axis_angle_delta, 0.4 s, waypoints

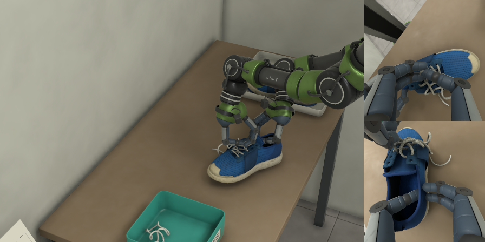R 486 17 55, 37 55 -75, 82 -57 -1, 1, tips 0 -11 128, 12 5 130, -12 8 131. L 490 112 102, -47 8 -88, 73 60 -33, 0, tips 0 2 129, 12 -4 130, -12 -4 130. Base. Camera 23 1437 1213, 37 -72 -59, -89 -45 -1

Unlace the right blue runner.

right position: -0.3 -0.3 -0.7; rotation: 0.13 -0.89 0.44 1.0; gripper: 0.0; thumb: 0.0 1.5 -1.0; index: 0.0 -1.0 -0.6; middle: 0.0 -1.4 -0.9
left position: 0.1 0.0 -0.1; rotation: 0.85 0.35 0.40 0.1; gripper: 2.5; thumb: 0.0 2.3 0.1; index: 0.0 -1.7 0.0; middle: 0.0 -1.8 0.0
base: 0.0 0.0 0.0
